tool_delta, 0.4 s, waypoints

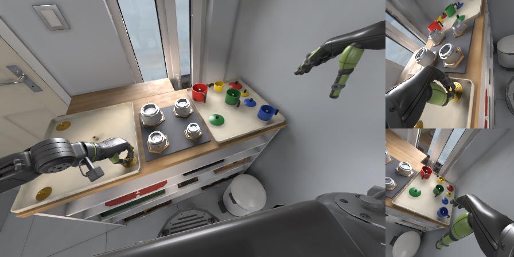R 335 187 322, 0 100 0, -20 0 98, 96, tips 15 -12 123, 21 106 124, 4 106 125, -13 107 122, -28 104 102. L -256 467 228, 1 100 1, -50 1 -86, 1, tips 15 -38 124, 23 -54 125, 7 -54 125, -10 -40 63, -21 -39 57. Base. Camera 500, 0 77 64, 100 0 0

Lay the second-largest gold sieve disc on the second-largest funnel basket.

R500499500 L504451444500500500499t500495499i499504499m500503498r500499496l500499497 B500500500
